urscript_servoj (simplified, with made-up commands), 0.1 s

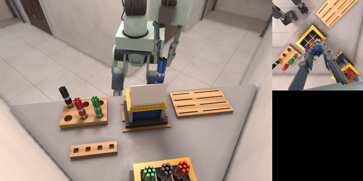R joints -11 13 10 95 -2 73 36, 462 148 329, 0 0 -100, 27 96 0, 26. Torso joints 361. Base. Camera 887 119 625, -68 -9 -73, -13 99 0
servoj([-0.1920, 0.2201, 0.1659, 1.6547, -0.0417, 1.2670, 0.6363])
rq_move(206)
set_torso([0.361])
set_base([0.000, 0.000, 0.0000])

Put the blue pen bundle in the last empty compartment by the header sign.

servoj([-0.1925, 0.2249, 0.1655, 1.6705, -0.0430, 1.2461, 0.6372])
rq_move(255)
